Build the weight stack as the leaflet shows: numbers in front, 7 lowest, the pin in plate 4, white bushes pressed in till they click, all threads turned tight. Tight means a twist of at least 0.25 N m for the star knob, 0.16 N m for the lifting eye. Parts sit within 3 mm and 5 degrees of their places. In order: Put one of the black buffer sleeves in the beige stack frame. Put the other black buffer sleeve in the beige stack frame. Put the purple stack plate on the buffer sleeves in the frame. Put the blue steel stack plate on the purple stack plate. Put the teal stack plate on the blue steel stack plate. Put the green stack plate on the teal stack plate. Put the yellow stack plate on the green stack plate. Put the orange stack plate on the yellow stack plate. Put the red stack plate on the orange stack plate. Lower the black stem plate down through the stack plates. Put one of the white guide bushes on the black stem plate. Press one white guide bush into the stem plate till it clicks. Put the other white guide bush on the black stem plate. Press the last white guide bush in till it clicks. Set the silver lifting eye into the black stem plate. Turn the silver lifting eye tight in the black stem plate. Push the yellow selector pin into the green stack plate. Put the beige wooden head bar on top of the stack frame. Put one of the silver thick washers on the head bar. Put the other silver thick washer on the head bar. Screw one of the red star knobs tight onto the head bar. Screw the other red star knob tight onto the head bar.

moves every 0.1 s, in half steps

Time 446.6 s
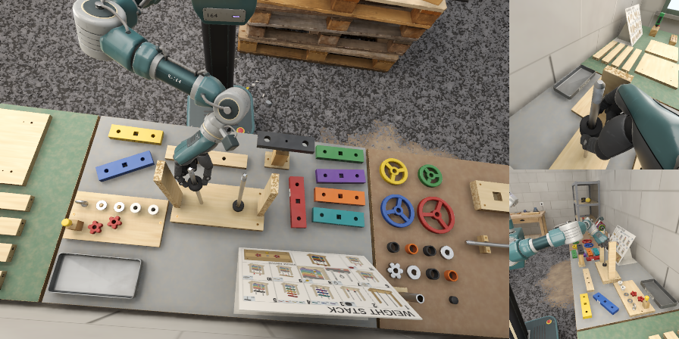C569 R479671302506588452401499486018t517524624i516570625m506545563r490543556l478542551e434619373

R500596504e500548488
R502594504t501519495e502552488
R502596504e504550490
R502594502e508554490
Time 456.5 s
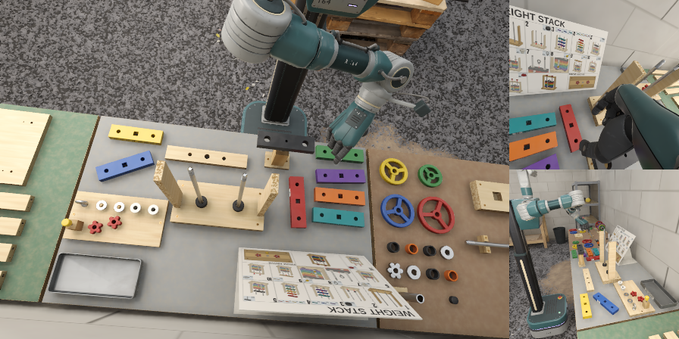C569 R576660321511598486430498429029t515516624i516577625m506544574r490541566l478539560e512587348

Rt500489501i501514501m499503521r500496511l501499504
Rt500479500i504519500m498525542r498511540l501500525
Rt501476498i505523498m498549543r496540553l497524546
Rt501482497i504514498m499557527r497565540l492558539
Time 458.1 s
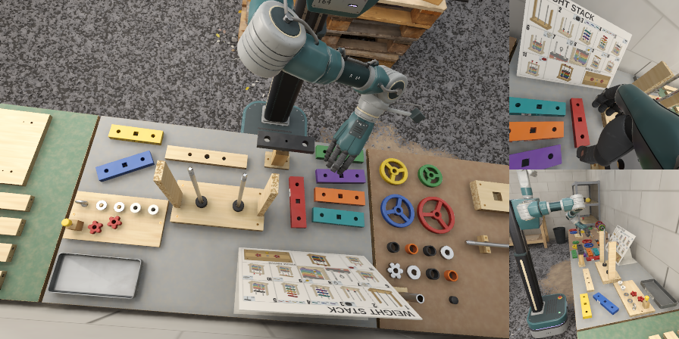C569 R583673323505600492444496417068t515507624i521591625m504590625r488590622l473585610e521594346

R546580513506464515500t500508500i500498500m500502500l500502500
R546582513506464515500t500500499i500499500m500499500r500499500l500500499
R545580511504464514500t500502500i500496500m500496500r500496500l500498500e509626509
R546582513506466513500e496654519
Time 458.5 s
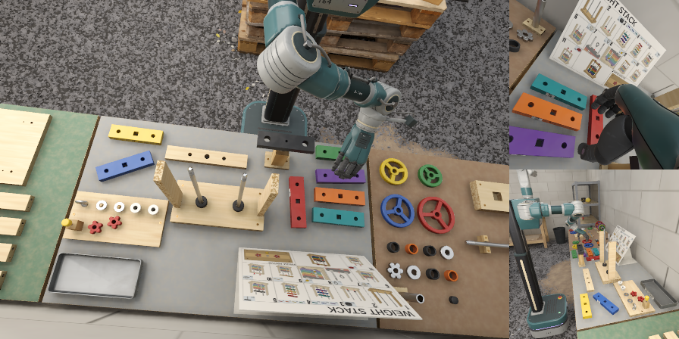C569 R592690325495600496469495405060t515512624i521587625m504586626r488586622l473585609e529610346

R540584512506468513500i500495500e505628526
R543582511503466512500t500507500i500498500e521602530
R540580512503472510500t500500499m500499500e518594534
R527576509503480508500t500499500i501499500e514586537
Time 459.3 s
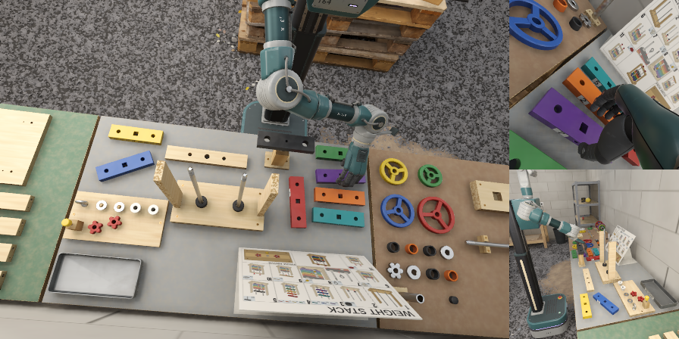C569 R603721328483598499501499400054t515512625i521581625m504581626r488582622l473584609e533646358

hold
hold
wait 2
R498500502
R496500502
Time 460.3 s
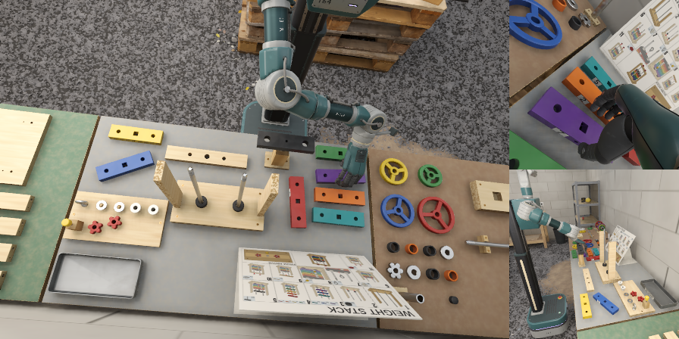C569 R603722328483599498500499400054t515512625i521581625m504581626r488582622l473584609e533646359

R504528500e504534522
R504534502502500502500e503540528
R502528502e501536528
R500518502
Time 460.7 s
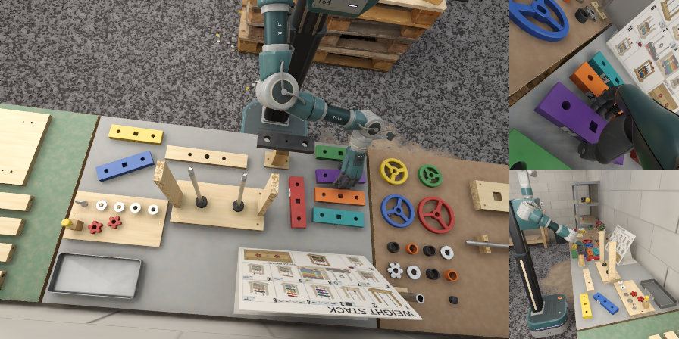C569 R603728328482598500500500400054t515512625i521581625m504581625r488582622l473584609e534654364

hold
hold
Rt500503500i500497500m500497500r500497500l500499500
Rt500508500i500492500m500492500r500492500l500493500
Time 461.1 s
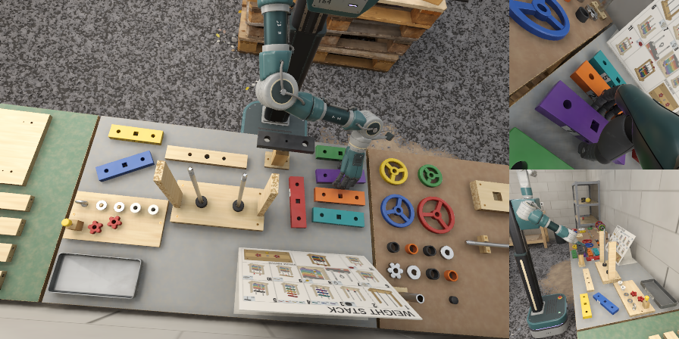C569 R603729328482598500500500400052t515513625i521580625m504580625r488581622l473584609e533655364

Rt500512500i500488500m500489500r500488500l500489500
Rt500503500i499499500m500499500r500494500l500494500
Rt502520496i499492498m500496498r500497499
Rt504537489i499484496m500492497r500495498
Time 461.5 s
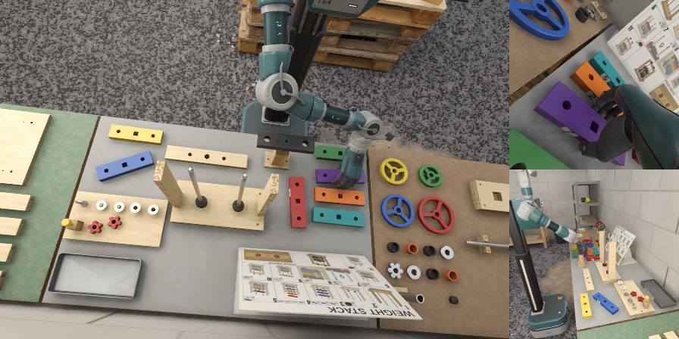C569 R603729328482598500501500400045t515516625i521576626m504577626r488576622l473575610e533654364

Rt505544483i499478494m500488496r500493498
Rt505542484r500493499
Rt505543483i500474493m500484496l500496500
hold
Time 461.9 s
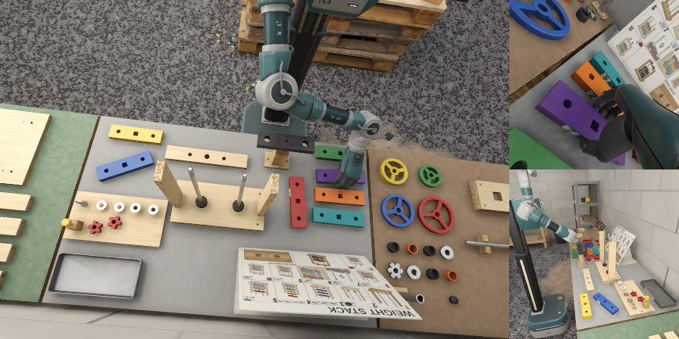C569 R603729328482598500501500400042t515519624i521577625m504577625r487577622l472573610e533655364

hold
R500480502i499474493e492504505
R500460502e486504504
R494440499e481486488
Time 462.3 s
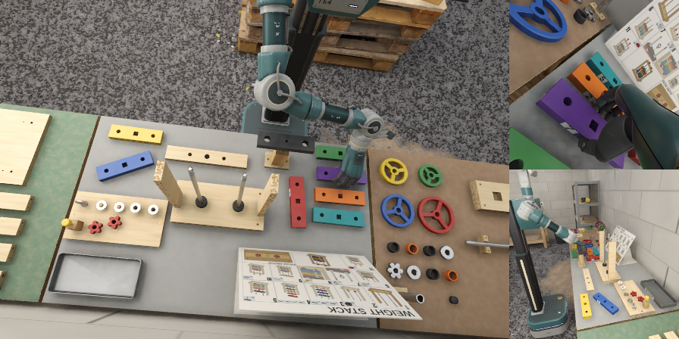C569 R603726328482598500500500400042t518519624i521577625m503576626r487575622l472571610e532656365

R486422498498500500500t501543483i499473493m501485495r501493498e473472477
R467416494e457466475
R451416489e441464478
R434416485500502500500t499543483e429462480
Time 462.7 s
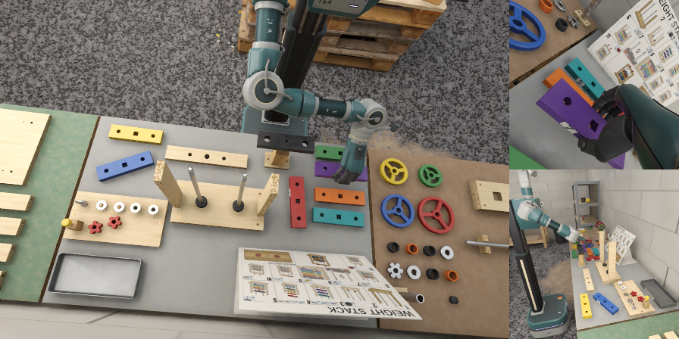C569 R595709326482598500500500400042t518519624i520577626m504576626r488575622l472571610e523650361

R430412484e426458482
R428410484e426456486
R428410486500502500500e428452490
R430412486t498543483r501494499e431452496
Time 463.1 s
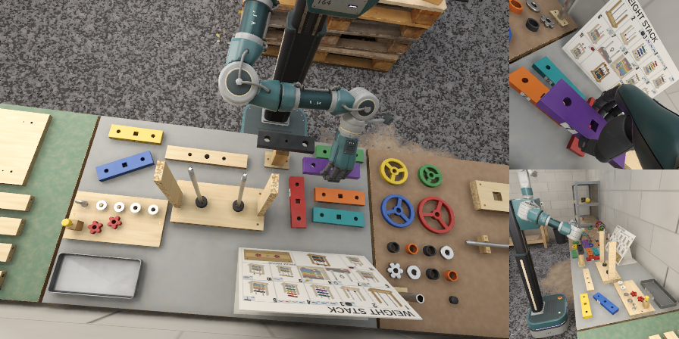C569 R579692323483598500499499400042t517519624i520577626m504576626r488575622l472571610e507641358

R430412484e434450499
R430410484500502502500e434452503
R430410484e436448505
R432412483500502500500e437446509
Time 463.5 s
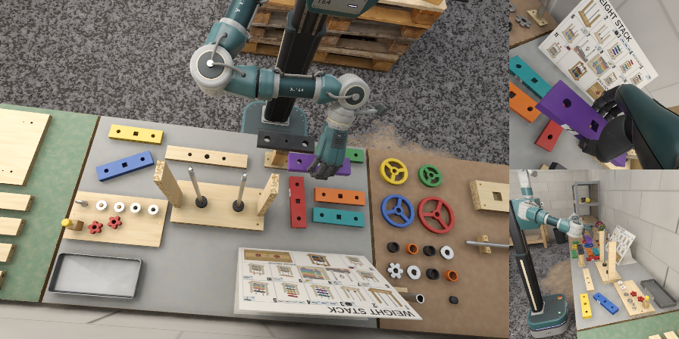C569 R563675319483598500498500400042t515519624i520577626m504576626r488576622l472571610e493631359

R430412484e439448515
R430412484500502502500e440452519
R432410483500502502500e444450520
R432410483e444450524
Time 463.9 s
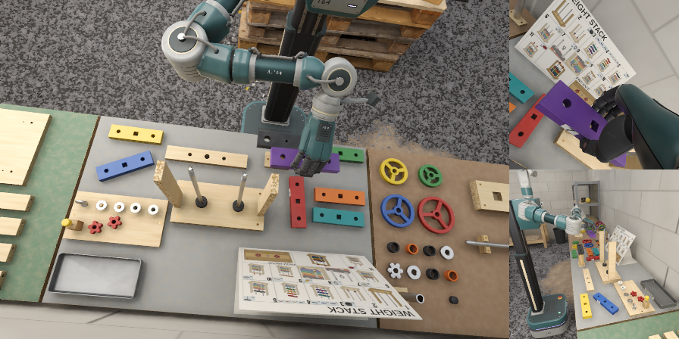C569 R550660316483598500497500400042t515519624i520577626m504576626r488576622l472571610e480621363

R432410485500502500500e451450526
R432412485t499542483i500474493m501484495e451454530
R430412484498502502500e459454529
R426416482498504502500e457458533
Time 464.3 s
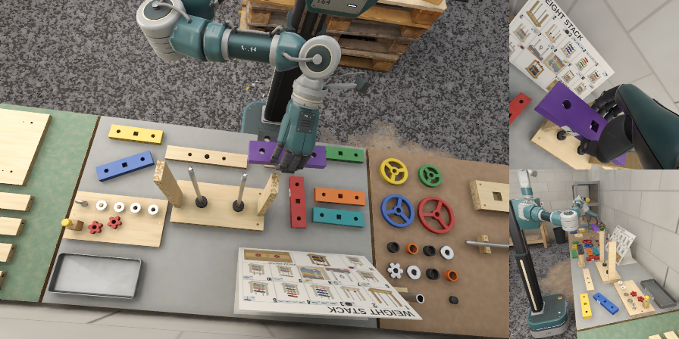C569 R534643312483598500496500400042t514519624i521576626m504576626r488577622l472571610e470612369

R421424481
R413442477500502500500
R405458474
R400480473500502500500
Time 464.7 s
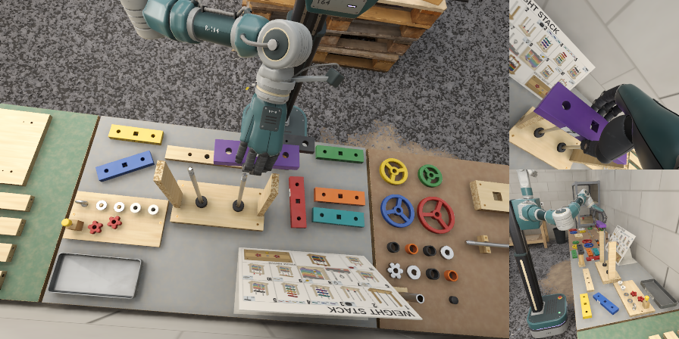C569 R513631306483599501494500400042t513519624i521576626m504576626r488577622l472571610e461607378

R402492471
R415504475t503543484r500493499
R434506481498502502500
R463514490
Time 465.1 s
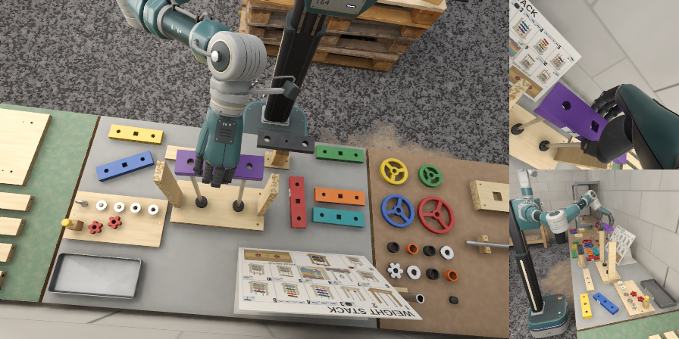C569 R496634302483599501493500400042t513519624i521576626m504576626r488577622l472571610e456608386

R486516498
R500508502
R504498504
Rt504542484i499476493
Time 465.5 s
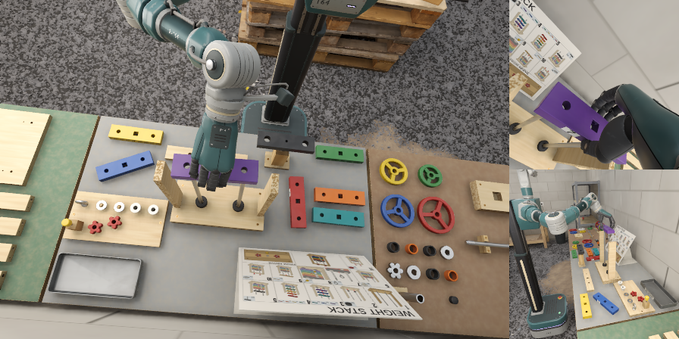C569 R494637301482598501493500400042t513519624i521576626m504576626r488577622l472571610e455609388

R504490504500500500500
hold
R504494504496504498500
R506502503494508497500
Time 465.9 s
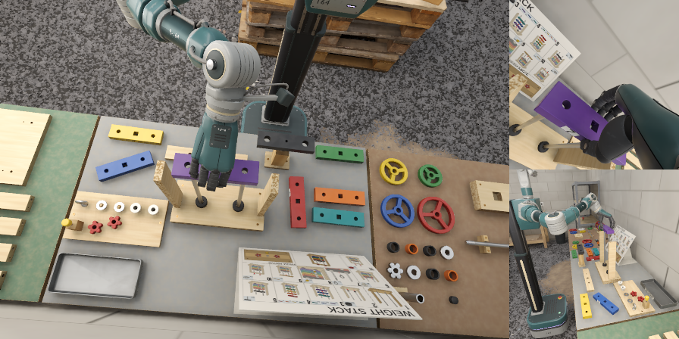C569 R494638301483599500492499400042t514519624i521576626m504576626r488577622l472571610e455610388

R505510506494508499500
R504512504t504543483i499475493
R504518502
R502526504
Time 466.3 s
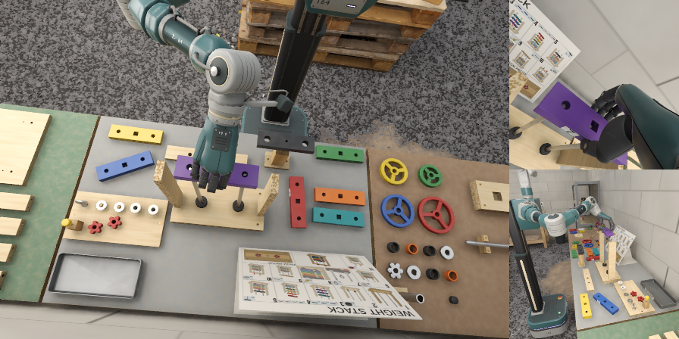C569 R494642301484599498488496401042t514519624i521576626m504576626r488577622l472571610e454612389

R502542504
R502558504
R502576504
R502584504e501528510
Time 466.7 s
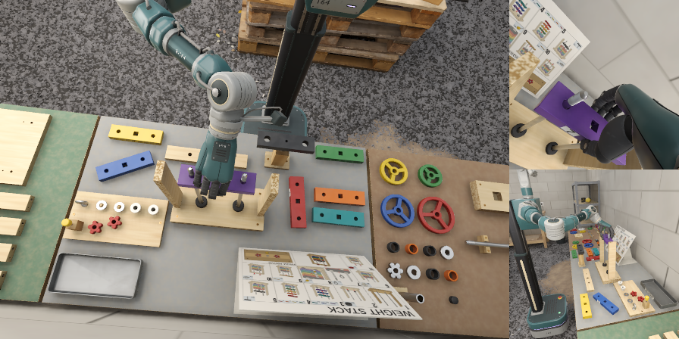C569 R494658301484599498489497401042t514519624i521576626m504576626r488577622l472571610e454617391

R502588504e503528508
R502588502e505530506
R502588502e506532503
R502586502e508532503
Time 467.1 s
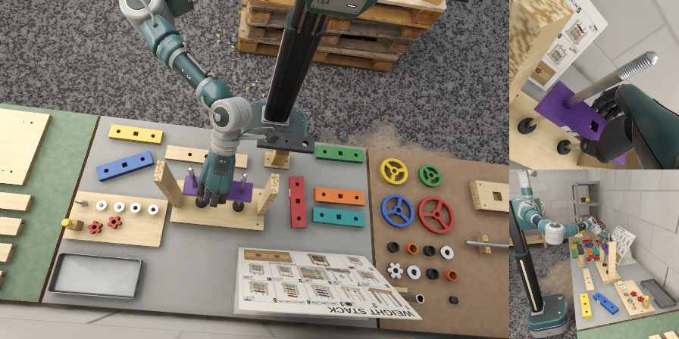C569 R494678301483599498489496401042t514519624i521576626m505576626r488577622l472571610e455623392

R502586502e510534501
R502586504e514536498
R502588504e516538498
R502586502500502498500e518536496
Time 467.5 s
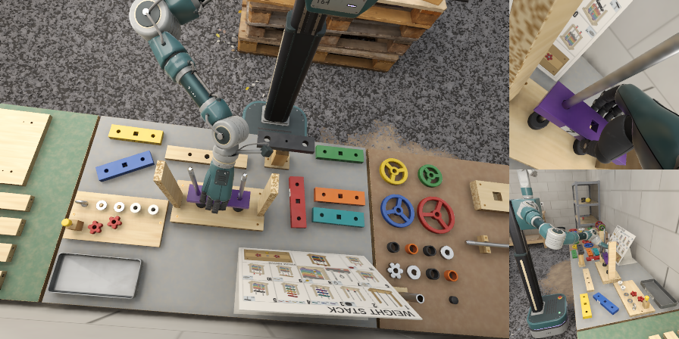C569 R494699301483599498489497401042t514519624i521576626m505576626r488577622l472571610e458631393

R500578502e517532494
R502564502e517528494
R502542504e513520494
R502526502e510514497
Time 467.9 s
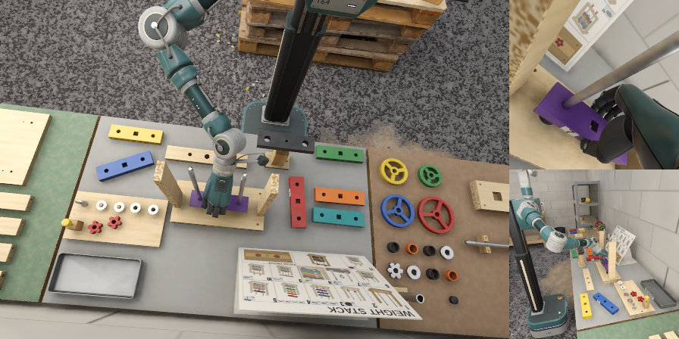C569 R494713301484599499488497401042t514519624i521576626m505576626r488577622l472571610e461637392

R502514502e508510497
R502508502t505543484e506508497
R502500502e504502496
Re502500496
